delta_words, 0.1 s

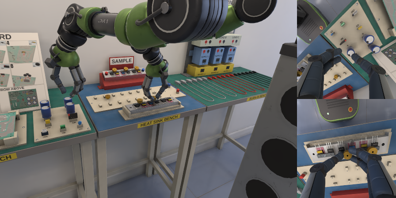R 48 333 723, -1 100 1, -90 0 -43, 12, tips 0 -15 145, 12 13 146, -12 15 147. L -249 280 605, 0 100 0, -96 0 27, 24, tips 0 21 146, 12 -20 147, -12 -20 146. Base. Camera 392, 3 43 90, 100 -7 0

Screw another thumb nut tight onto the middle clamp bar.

R near 1 tipnear 1 cw 34 close 12t500503499i500498500m500495498 L right 0 close 1t500500500i500500500m500500500 B500500500
